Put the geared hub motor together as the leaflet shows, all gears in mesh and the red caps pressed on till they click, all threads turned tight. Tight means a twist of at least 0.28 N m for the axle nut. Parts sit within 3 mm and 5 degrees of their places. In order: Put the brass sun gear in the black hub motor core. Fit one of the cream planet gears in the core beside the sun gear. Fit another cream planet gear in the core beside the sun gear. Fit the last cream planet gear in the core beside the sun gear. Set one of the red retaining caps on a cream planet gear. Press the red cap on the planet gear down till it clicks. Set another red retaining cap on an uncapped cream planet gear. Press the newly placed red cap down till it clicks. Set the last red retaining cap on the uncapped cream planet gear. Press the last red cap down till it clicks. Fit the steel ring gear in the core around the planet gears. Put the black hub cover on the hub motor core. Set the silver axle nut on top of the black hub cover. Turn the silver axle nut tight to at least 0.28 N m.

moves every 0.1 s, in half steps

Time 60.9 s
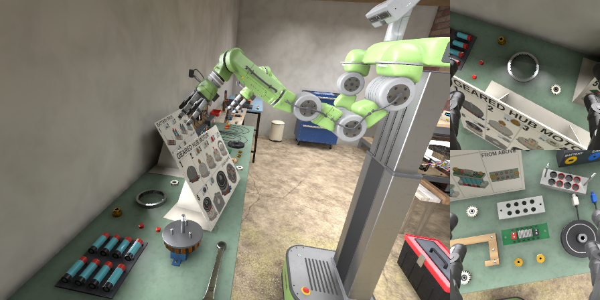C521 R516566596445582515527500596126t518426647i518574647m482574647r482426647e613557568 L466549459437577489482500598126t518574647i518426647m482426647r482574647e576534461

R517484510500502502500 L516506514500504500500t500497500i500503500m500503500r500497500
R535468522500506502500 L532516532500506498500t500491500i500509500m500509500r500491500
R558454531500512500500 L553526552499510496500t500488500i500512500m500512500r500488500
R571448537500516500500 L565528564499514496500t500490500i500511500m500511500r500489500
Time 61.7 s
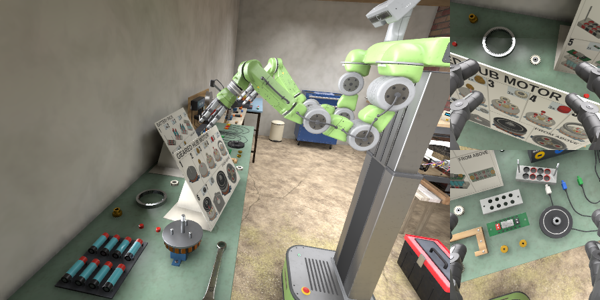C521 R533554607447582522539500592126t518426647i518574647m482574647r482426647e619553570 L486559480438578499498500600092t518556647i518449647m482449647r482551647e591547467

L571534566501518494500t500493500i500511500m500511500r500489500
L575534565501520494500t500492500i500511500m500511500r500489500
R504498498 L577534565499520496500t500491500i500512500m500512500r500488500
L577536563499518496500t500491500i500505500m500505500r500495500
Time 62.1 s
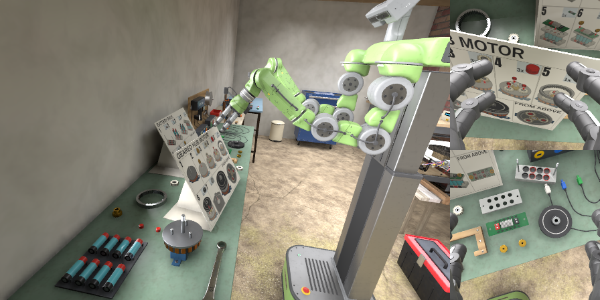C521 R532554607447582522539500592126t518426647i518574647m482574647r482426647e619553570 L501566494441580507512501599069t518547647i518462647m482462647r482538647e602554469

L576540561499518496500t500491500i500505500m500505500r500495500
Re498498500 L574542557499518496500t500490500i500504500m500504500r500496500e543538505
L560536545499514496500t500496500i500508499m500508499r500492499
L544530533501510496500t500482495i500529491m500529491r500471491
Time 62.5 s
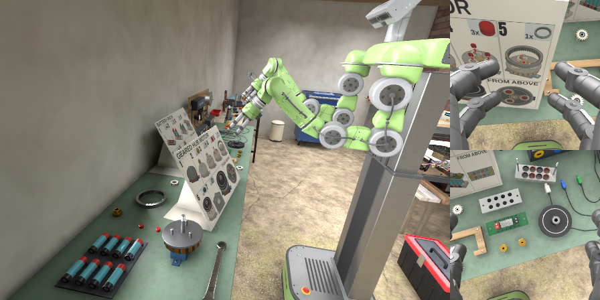C521 R533554607447582522539500592126t518426647i518574647m482574647r482426647e619553570 L516574506443581513523501597052t518536647i518468647m482468647r482532647e612562470

L524516517502506498500t500496500i500499500m500499500r500501500
L511506505i500492502m500492502r500508502
hold
hold
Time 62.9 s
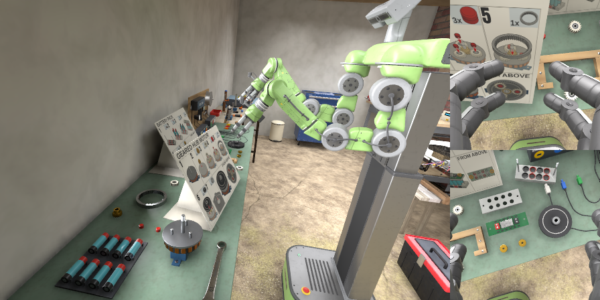C521 R532554607447582522539500592126t518426647i518574647m482574647r482426647e619553570 L519576509444582515526500597045t518531647i518470647m482470647r482530647e614563470

Lt500501500i500498500m500498500r500502500
hold
hold
L502498498
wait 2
R502494498 L502494498
R502482498e494492501 L502482498e496486501
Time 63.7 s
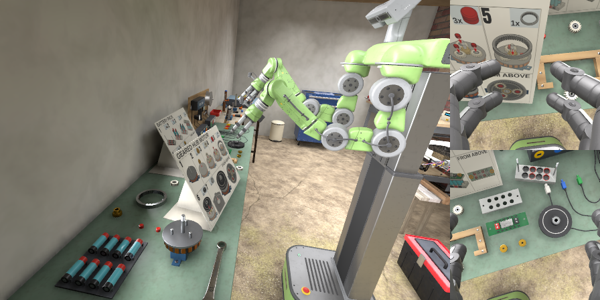C521 R532554607447582522539500592126t518426647i518574647m482574647r482426647e619553570 L519576509445582515526500597048t518532647i518468647m482468647r482532647e614563470

R502470498e492482503 L502470498e496476501
R502468500e494476501 L502468500e496474501
R504472499e498478500 L504474499e496478501
R504478498e500482500 L504480498e498480500
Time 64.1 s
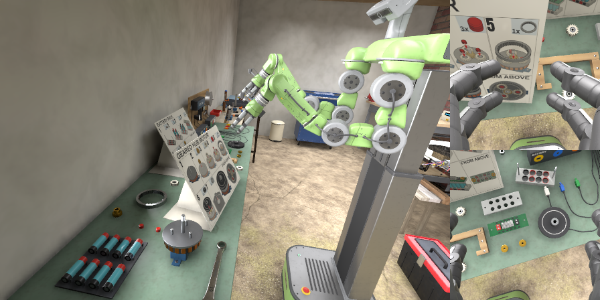C521 R532548607447582522539500592126t518426647i518574647m482574647r482426647e618548570 L519570509445582515526500597048t518532647i518468647m482468647r482532647e614558471

R502480498e500482498 L502482498e498480500
R502478498e500480500 L502478498e498478500
R502478498e500480500 L502478498e498480500
R504478498e500482500 L502478498e498480500
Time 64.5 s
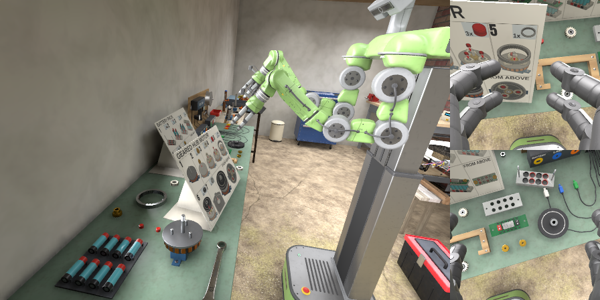C521 R532544607447582522539500592126t518426647i518574647m482574647r482426647e618544570 L519566509445582515526500597048t518532647i518468647m482468647r482532647e614554470

R504480498e500484500 L502480500e498482500
R502480500e498484500 L502480500e498482500
R502480500e498482500 L504482498e498482500
R502480498e500482500 L502482498e498482500
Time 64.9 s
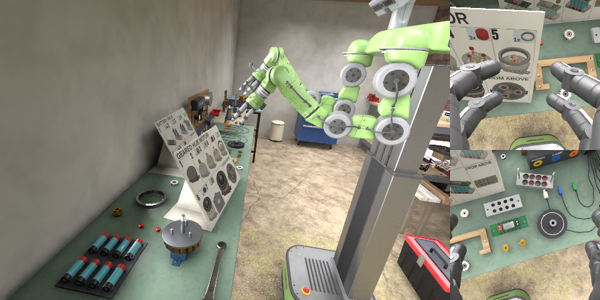C521 R533540607447582522539500592126t518426647i518574647m482574647r482426647e618540570 L519562509445582515526500597048t518532647i518468647m482468647r482532647e614550470

R502480498e500482498 L502480498e498482500
R502480498e498482500 L502478498e498480500
R504480498e500482500 L504478498e498480500
R504480498e500482500 L504482498e498482500
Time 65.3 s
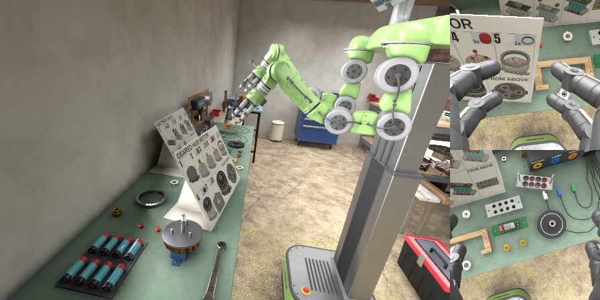C521 R532536607447582522539500592126t518426647i518574647m482574647r482426647e619536570 L519558509445582515526500597048t518532647i518468647m482468647r482532647e614546470

R502480498e498484500 L502482500e498482500
R502482500e498484500 L502484500e498482500
Re502490498 Le500486500
Re504494498 Le502492498
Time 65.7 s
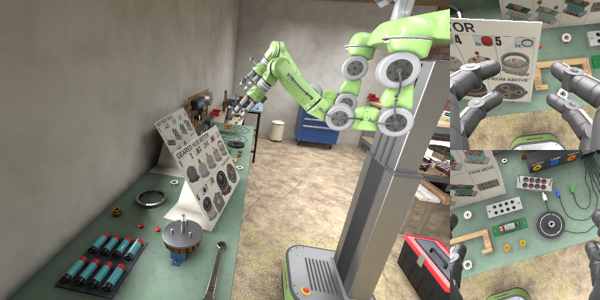C521 R533533607447582522539500592126t518426647i518574647m482574647r482426647e619533570 L519555509445582515526500597048t518532647i518468647m482468647r482532647e614542470

L502498498
hold
hold
B501501500
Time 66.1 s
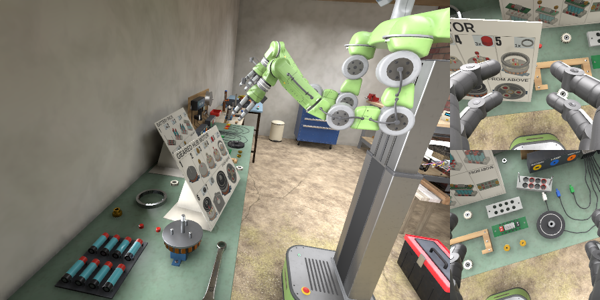C521 R533533607447582522539500592126t518426647i518574647m482574647r482426647e619533570 L519555509445582515526500597048t518532647i518468647m482468647r482532647e614542470

B504505500
B508511500
B513518500
B518525500
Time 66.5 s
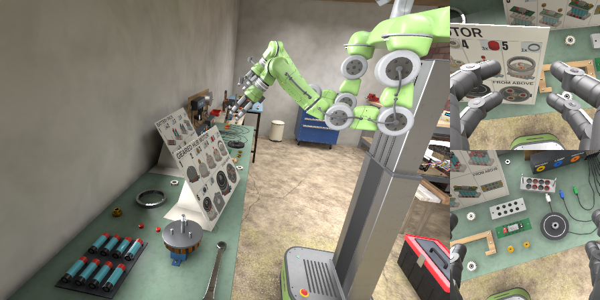C521 R529533603447582522539500592126t518426647i518574647m482574647r482426647e615533567 L515555505444582515526500597048t518532647i518468647m482468647r482532647e611542467

B524532500
R497498490 B528538500
B531543500
B534547500
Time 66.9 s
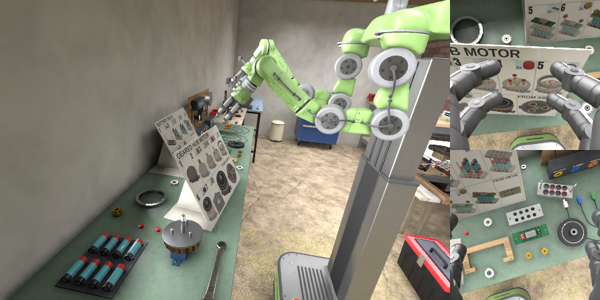C521 R514533587447582522539500592126t518426647i518574647m482574647r482426647e602533553 L500556489445582515526500597048t518532647i518468647m482468647r482532647e597542453

B537551500
B540554501
B542557501
B543558500
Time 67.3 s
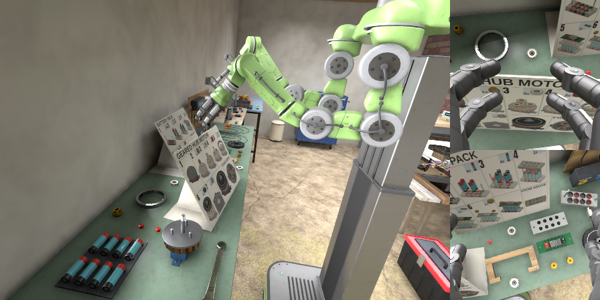C521 R494533567447582522539500592126t518426647i518574647m482574647r482426647e583533533 L480555469444582515526500597048t518532647i518468647m482468647r482532647e578542433

B543559500
B543559500
B543559500
B542557500
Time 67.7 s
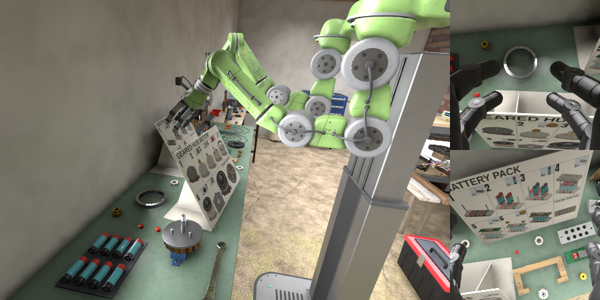C521 R472533545447582522539500592126t518426647i518574647m482574647r482426647e562533511 L459555446445582515526500597048t518532647i518468647m482468647r482532647e557542411

B540554501
B537551501
B534547500
B531542500
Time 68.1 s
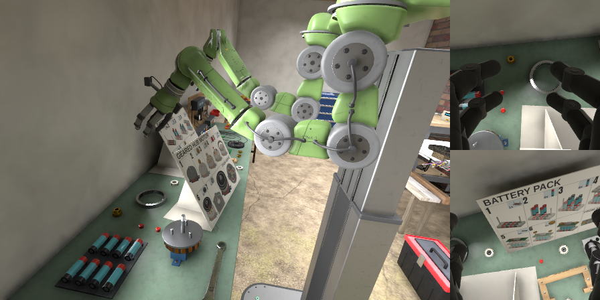C521 R454533525447582522539500592126t518426647i518574647m482574647r482426647e543533491 L440556427445582515526500597048t518532647i518468647m482468647r482532647e538542391

B527536500
B523531500
B518525500
B514519500
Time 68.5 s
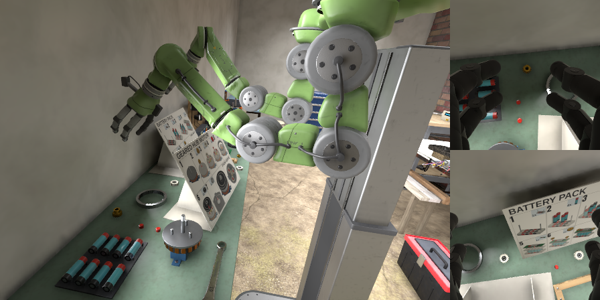C521 R443533514447582522539500592126t518426647i518574647m482574647r482426647e531533479 L430556416445582515526500597048t518532647i518468647m482468647r482532647e527542379

B509511500
B504505500
hold
hold
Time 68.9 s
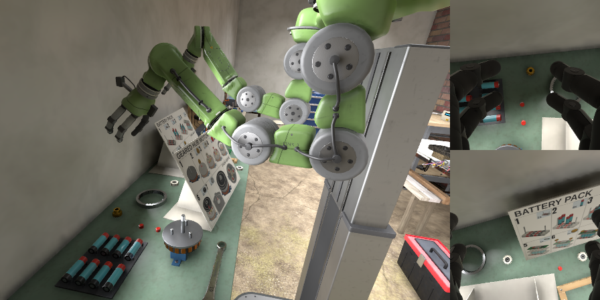C521 R442533513447582522539500592126t518426647i518574647m482574647r482426647e529533476 L428555415445582515526500597048t518532647i518468647m482468647r482532647e524542376

hold
hold
hold
hold
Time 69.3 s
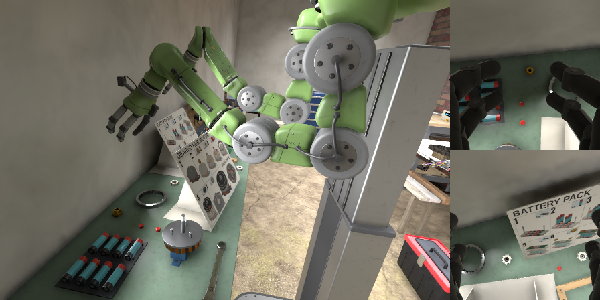C521 R442533513447582522539500592126t518426647i518574647m482574647r482426647e528533477 L428555415445582515526500597048t518532647i518468647m482468647r482532647e524542377

hold
hold
hold
hold
